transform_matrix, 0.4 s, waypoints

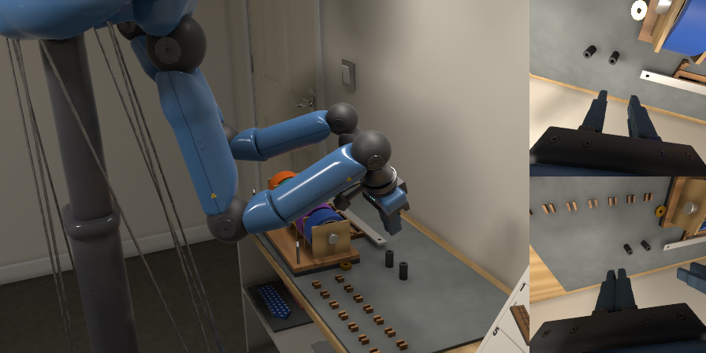R 473 -331 201, 35 25 -90, -13 97 21, 5. L 544 -144 176, 36 -13 -92, 1 99 -14, 34. Base. Camera -152 -1403 814, 29 88 -37, 94 -33 -7
right matrix: -0.926 -0.131 0.354 0.473 -0.043 0.968 0.246 -0.331 -0.375 0.213 -0.902 0.201; gripper: 0.005
left matrix: -0.934 0.009 0.357 0.544 -0.041 0.990 -0.133 -0.144 -0.355 -0.139 -0.924 0.176; gripper: 0.034
base: 0.000 0.000 0.000

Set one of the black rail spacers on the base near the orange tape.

right matrix: -0.919 0.011 0.395 0.477 0.115 0.964 0.238 -0.349 -0.378 0.264 -0.887 0.208; gripper: 0.007
left matrix: -0.939 0.027 0.343 0.553 0.024 1.000 -0.013 -0.183 -0.343 -0.004 -0.939 0.078
